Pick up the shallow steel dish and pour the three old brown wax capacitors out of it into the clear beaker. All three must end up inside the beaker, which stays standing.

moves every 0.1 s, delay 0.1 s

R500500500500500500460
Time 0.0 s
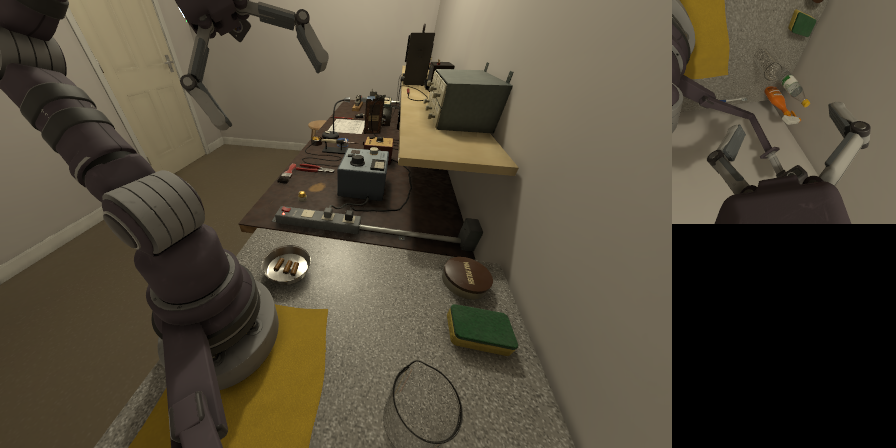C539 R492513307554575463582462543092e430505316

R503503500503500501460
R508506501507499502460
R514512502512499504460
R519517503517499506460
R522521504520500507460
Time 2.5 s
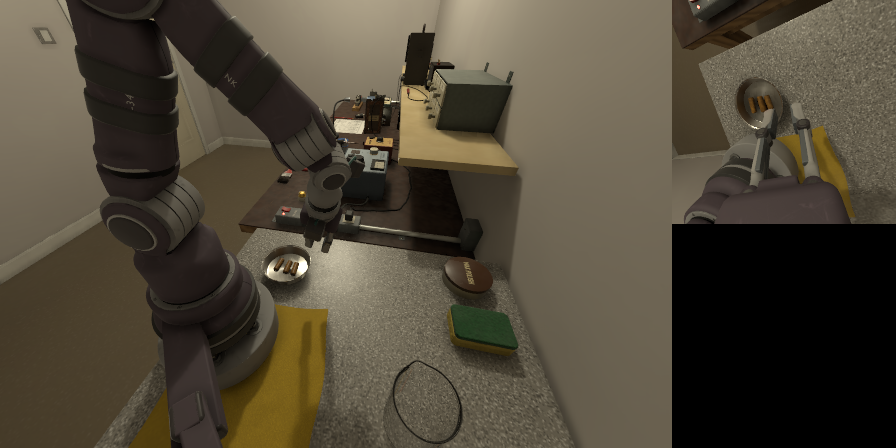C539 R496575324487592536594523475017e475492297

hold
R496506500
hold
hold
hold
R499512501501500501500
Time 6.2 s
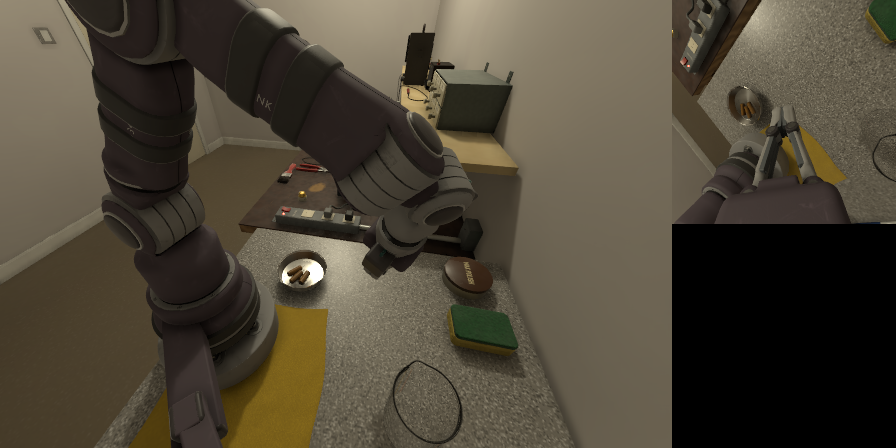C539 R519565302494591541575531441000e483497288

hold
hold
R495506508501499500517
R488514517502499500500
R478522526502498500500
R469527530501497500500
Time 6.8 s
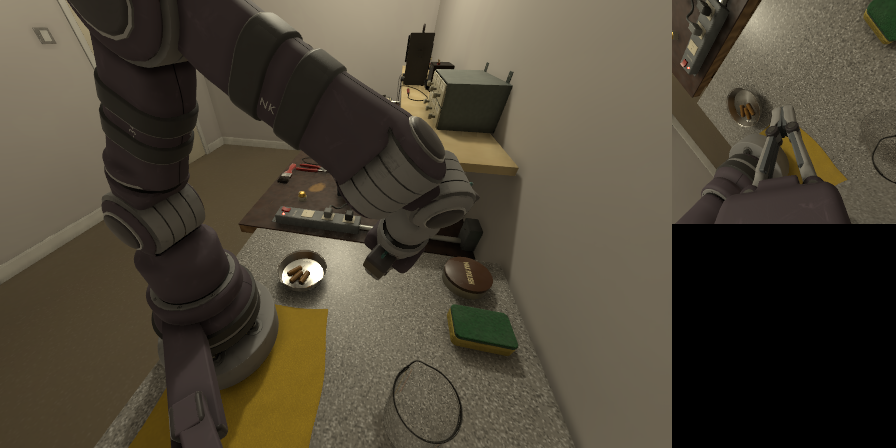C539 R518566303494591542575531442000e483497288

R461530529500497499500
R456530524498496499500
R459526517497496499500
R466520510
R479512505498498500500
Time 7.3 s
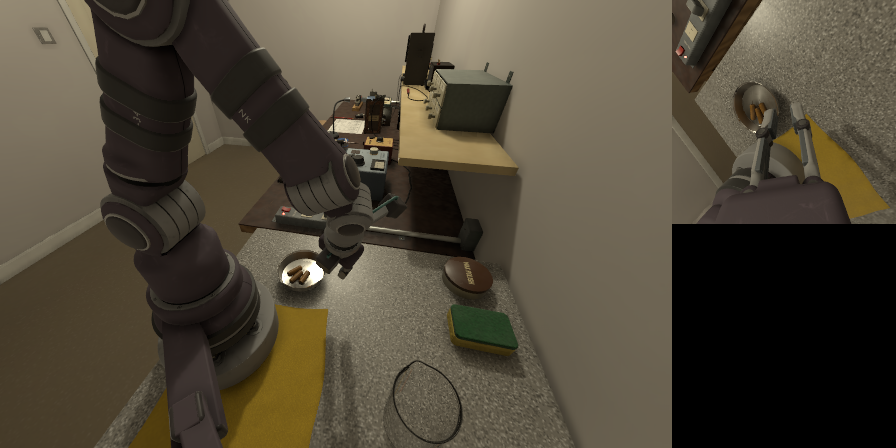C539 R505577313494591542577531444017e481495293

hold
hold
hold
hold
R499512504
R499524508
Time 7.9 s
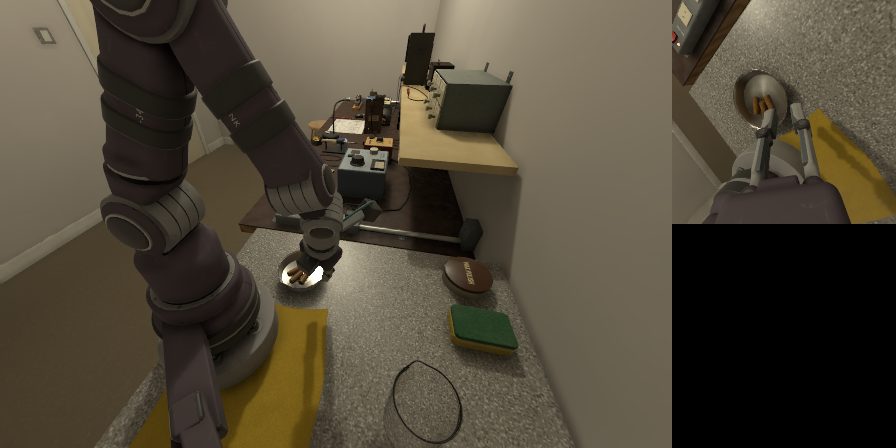C539 R498581315493592539579529445017e481495294

R498530511
R498529511
R498523510
R498518508
R499511505
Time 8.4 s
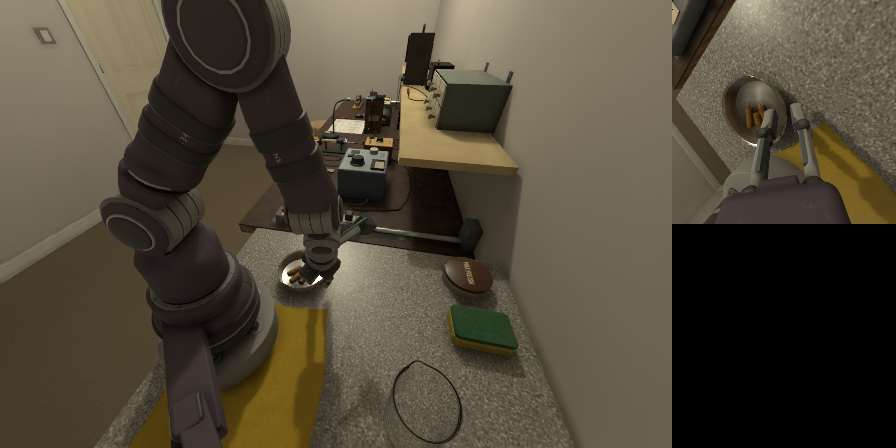C539 R498590318493592539579529446017e491502294

R500506502
hold
hold
hold
R500500500500500500483
hold
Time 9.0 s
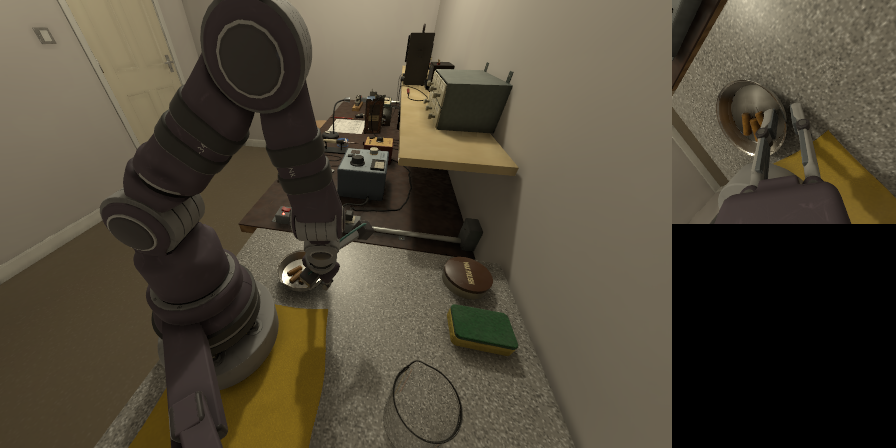C539 R497594320493592539579529445017e493504295

hold
hold
hold
hold
R500499500
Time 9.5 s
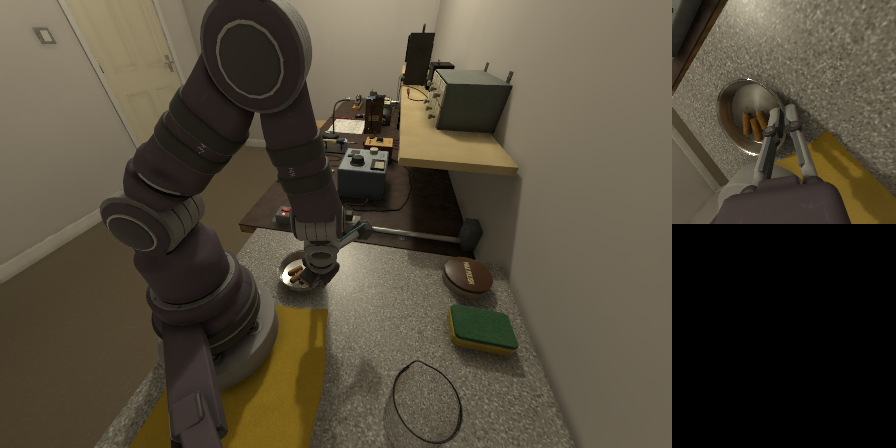C539 R497594320493592539579529446003e493504295

R500494500
R501487498500501500500
R502479495500504500500
R503474492500508500500
R502479493
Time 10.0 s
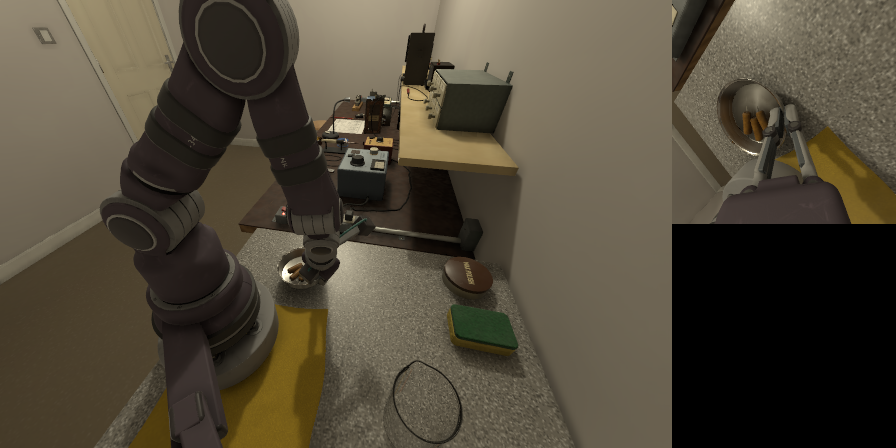C539 R498591319494592539578529445003e490501294

hold
hold
hold
hold
R504489493501505501500
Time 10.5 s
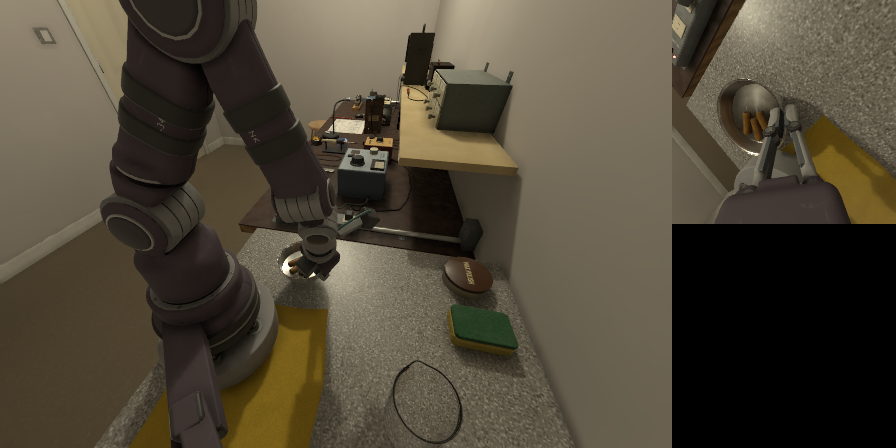C539 R498585318496592539574529440003e485497294

R509477484501511501500
R516464472501518502500
R521459463501522501500
R525459454501524501500
R527462448500525500500
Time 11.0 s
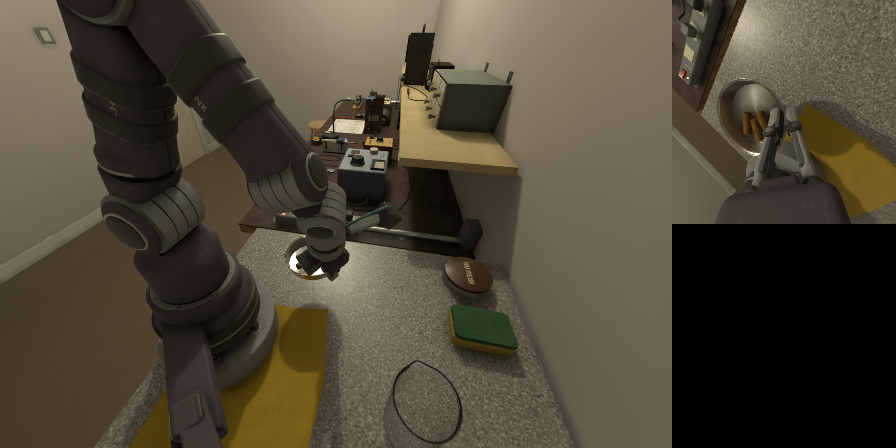C539 R503574309502591541561531427003e477493293

R527467444498526500500
R525471443496525499500
R522476446491523498500
R520479450486521498500
R517482455482519499500
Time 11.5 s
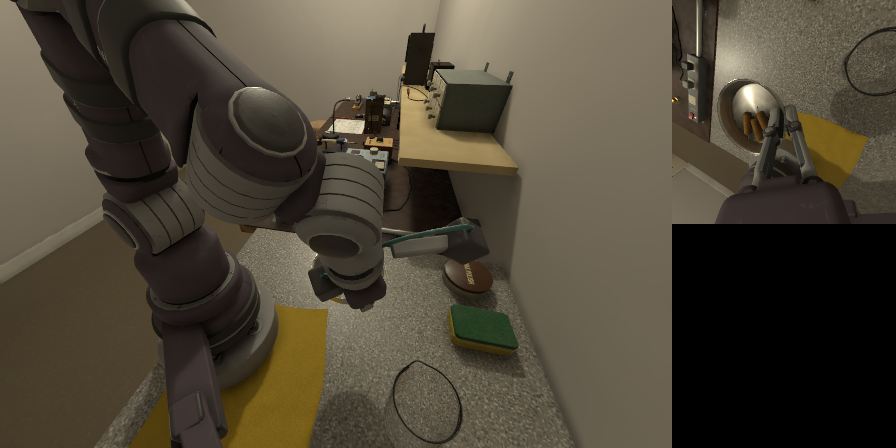C539 R513562287516593533533526409003e472492290

R515484459480517499500
R513486462479516500500
R512488463479516500500
R510490463479516502500
R509491463479516502500
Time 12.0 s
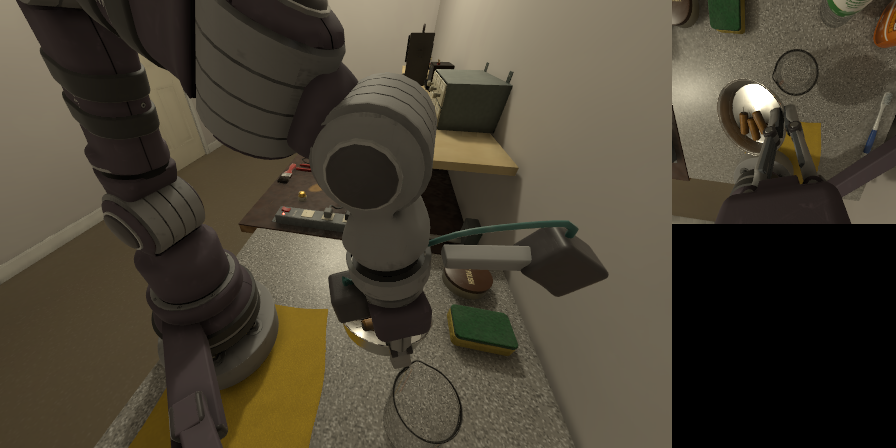C539 R519556271521598502511500401003e471492292

R507493463479515504500
R506495463479515505500
R504496464479515506500
R502497465479515506500
R500498469481514506500e523510506
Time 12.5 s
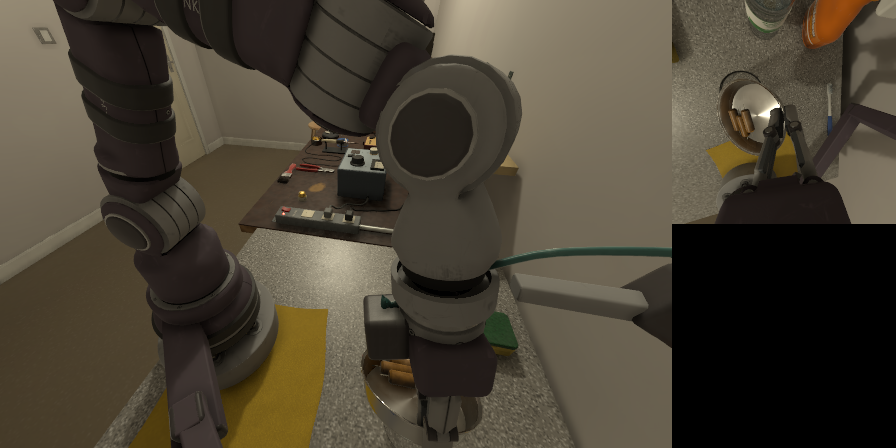C539 R521554256511595470491471405003e476493292

R499499474485511505500
R499500483490507504500
hold
hold
hold
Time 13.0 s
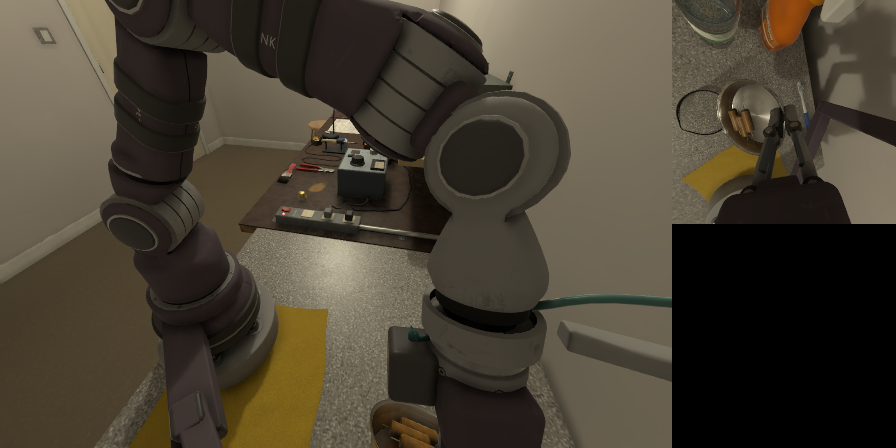C539 R521553248501589454482455412003e483496294

hold
R503499503495498502500
R507498506489495505500
R510497511484492507500
R512497513481491508500
R511498515480491508500
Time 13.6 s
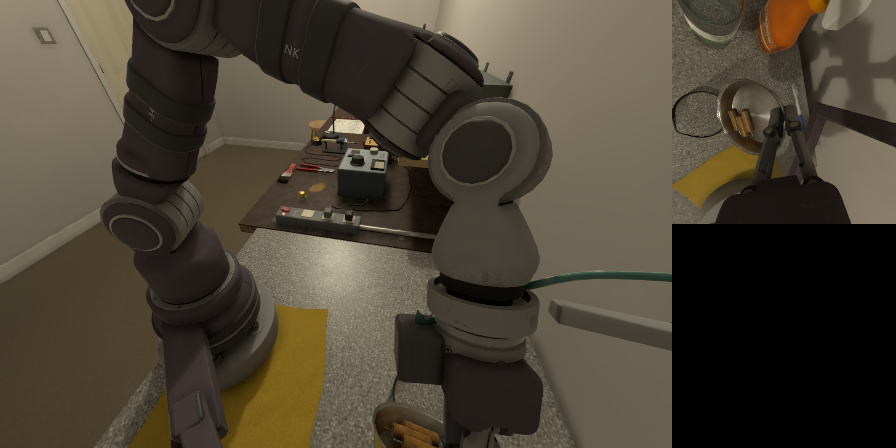C539 R522553249500584446487446417003e485497297

R511499517479491508500
R511499518479490507500
R510499518478490507500
R509500518478490506500
R508500519478491506500
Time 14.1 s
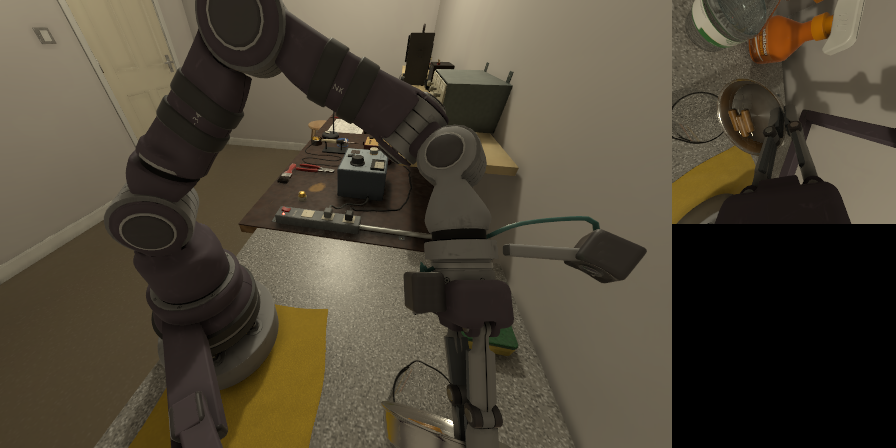C539 R527552255500567426503426433003e490502306

R507500520478491505500
R506499520478491504500
R505500519478490504500
R504500519478490503500
R502501517480491503500
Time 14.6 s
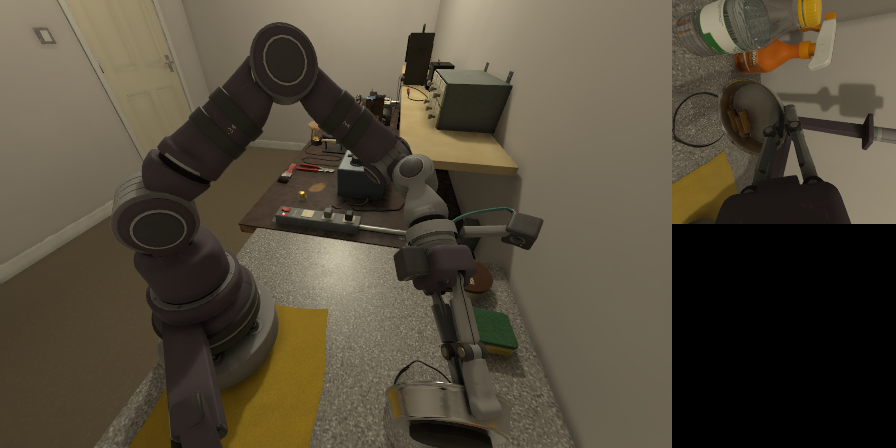C539 R530552263508538408517408464003e493509317

R502501515483493502500
R501501510488495501500
hold
hold
hold
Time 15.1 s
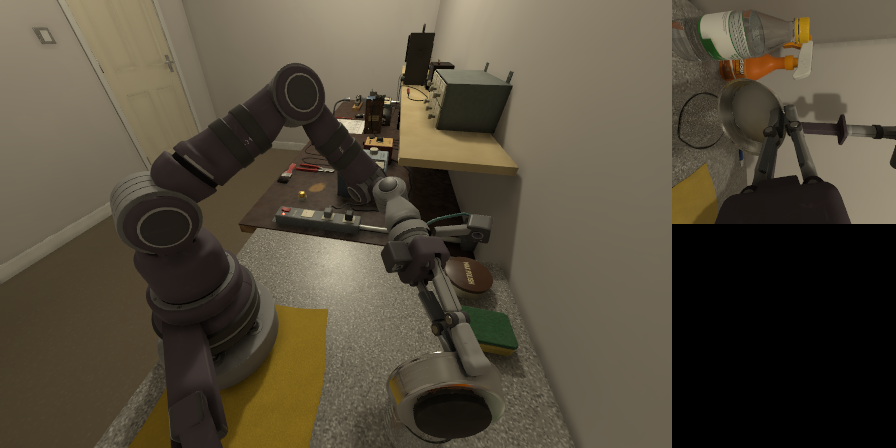C539 R531552269516517403522403486003e493517324

hold
hold
hold
R503496505505498503500
R507491511510496505500
R508488519515494508500
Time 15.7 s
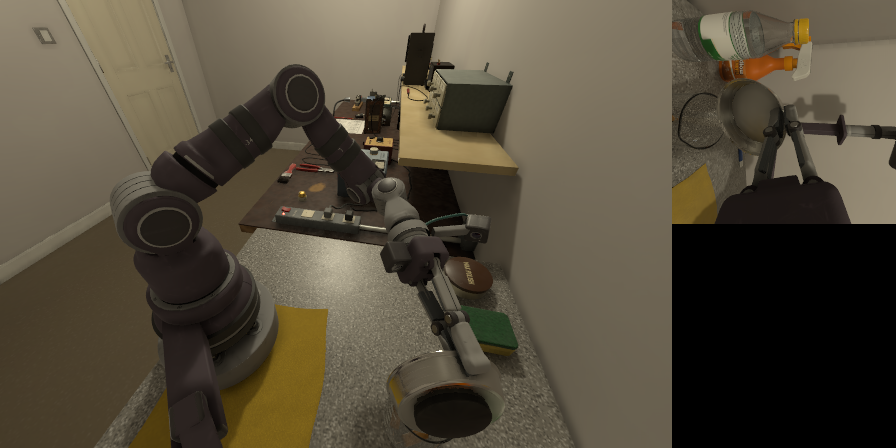C539 R531552269517516403522403487003e493516324

R506489525518492509500
R501493529520491510500
R496496530521491511500
R492500530521491511500
R490502529521491511500
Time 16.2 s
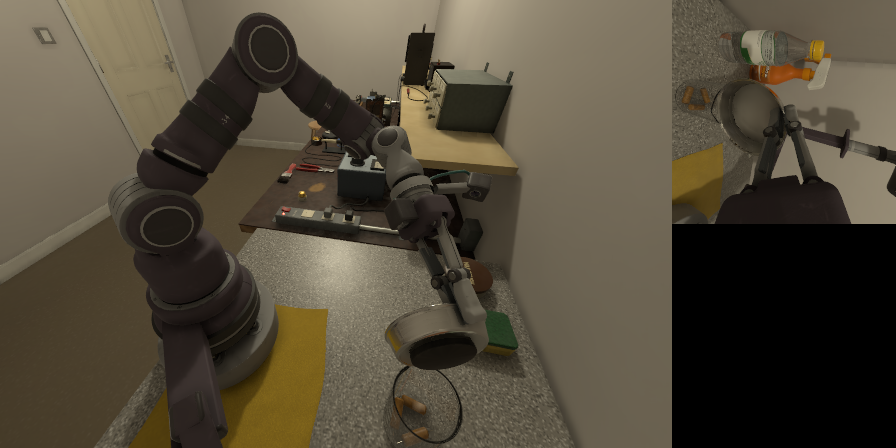C539 R532549279522543413537413466003e486506321

R488505529521490511500
R486506528521490511500
R484508527521490511500
R483510526521490511500
R482511525521490511500
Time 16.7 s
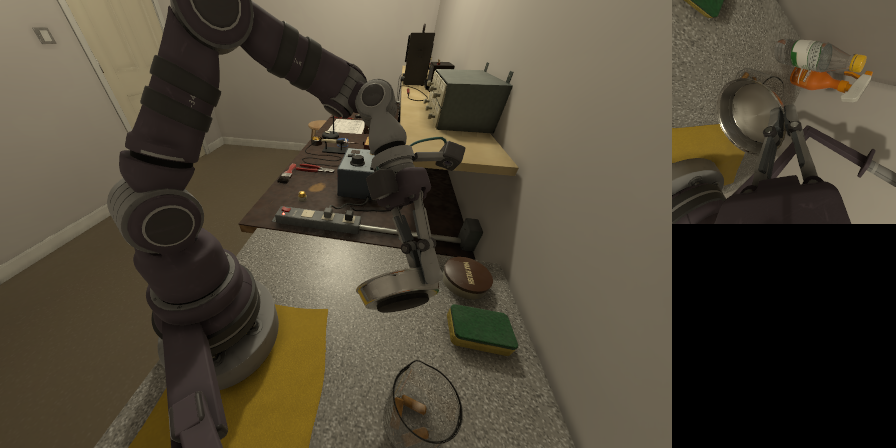C539 R528550291524570433554433449003e478497315

R481512525521490511500
R480513525521490511500
R479514525521491511500
R479516525521490511500
R478517524521490511500
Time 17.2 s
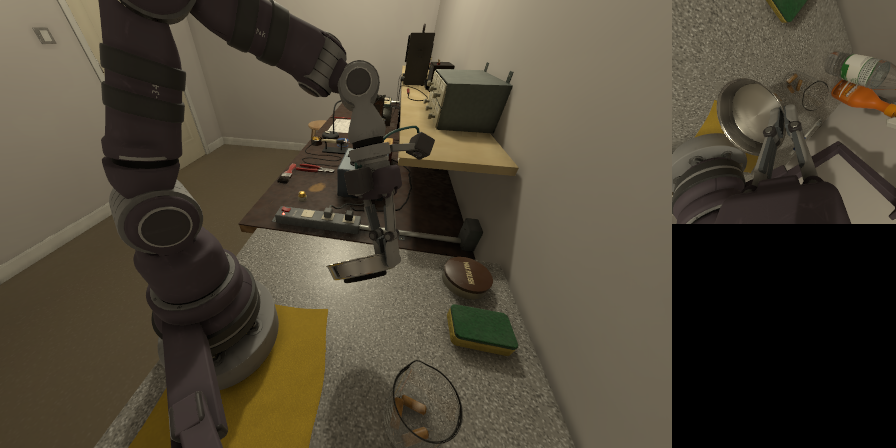C539 R520556301520590460570459442003e472492307

R477518524521490511500
R476518523521490511500
R476519523521490511500
R476521523521490512500
R475523523521490512500
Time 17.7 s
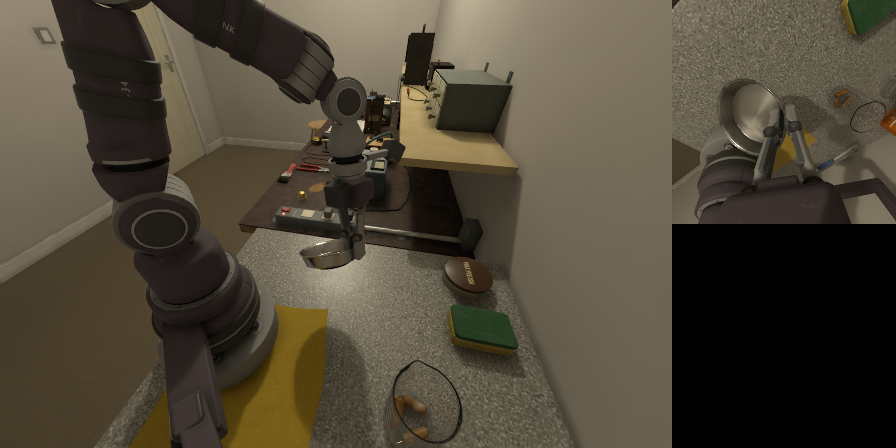C539 R511563311509599490583487445003e468491302

R475524522521491512500
R475526522521491511500
R474528522522491511500
R472534523521491511500
R471540522519492510500
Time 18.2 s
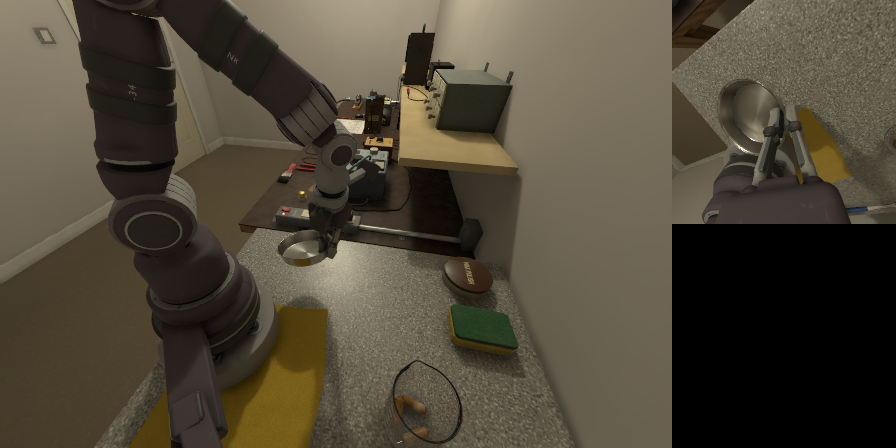C539 R500573320492598519589515458003e473492303

R475544518514494507500
R481544512
R489537506504499502500
R494528502
R498517500
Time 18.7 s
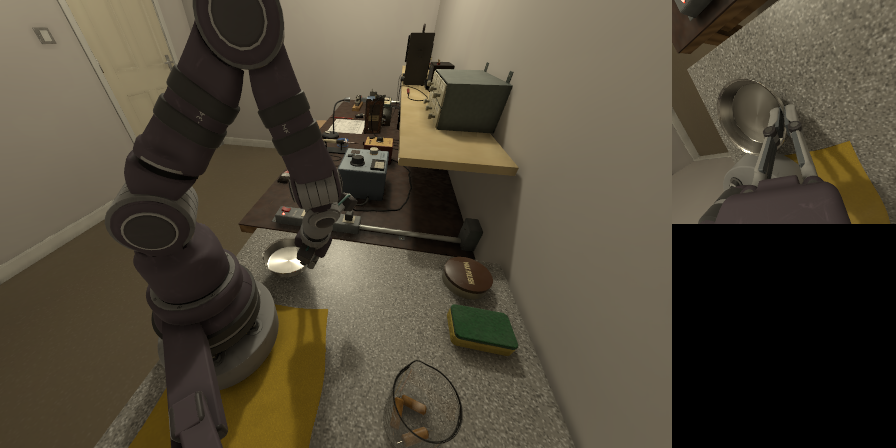C539 R491590327482591536590530469003e489501307

hold
hold
hold
hold
R500500500500500500540
R501499500500500500540
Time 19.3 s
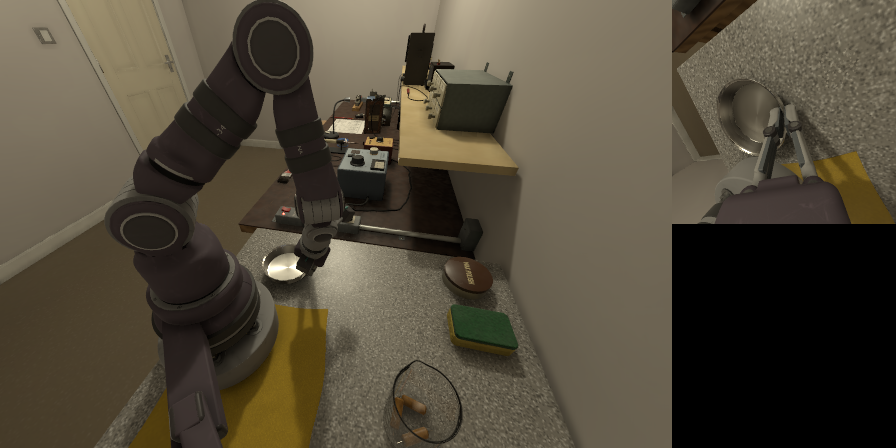C539 R491594327481591537590531469003e492505308

R501498499500500500540
R501497499500500500540
R501494498500500500540
R502489497500500500540
R503479493500500500540
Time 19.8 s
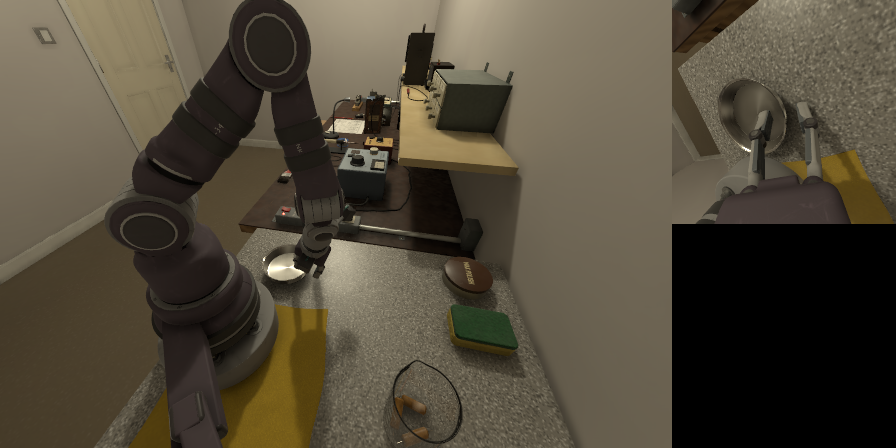C539 R491593327481591537590531469034e492504308

R505469491500500500540
R505461490499500500540
R504458491
R503460493
R502466494
